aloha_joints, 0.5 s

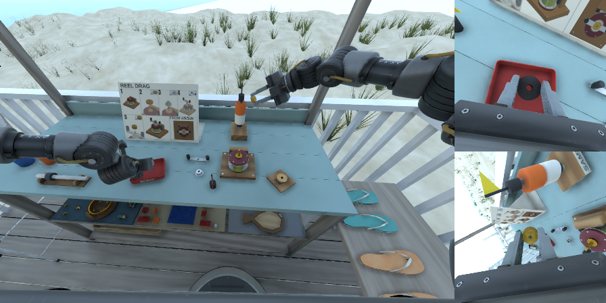R joints 110 29 -118 73 -17 33 -167, 724 -107 282, 31 75 -58, -35 -47 -81, 26. L joints 100 51 -124 126 -56 -54 -13, 545 361 67, 69 15 -71, 21 -98 0, 40. Torso joints 719. Base. Camera 131 1 576, 70 1 -72, 2 -100 0
[1.747, 0.896, -2.163, 2.194, -0.977, -0.938, -0.222, 0.36, 1.920, 0.499, -2.054, 1.270, -0.295, 0.568, -2.910, 0.24, 0.719, 0.000, 0.000, 0.000]

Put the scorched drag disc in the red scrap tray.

[1.608, 0.938, -2.152, 2.110, -0.741, -0.993, -0.471, 0.33, 1.920, 0.500, -2.054, 1.271, -0.295, 0.568, -2.910, 0.13, 0.719, 0.000, 0.000, 0.000]
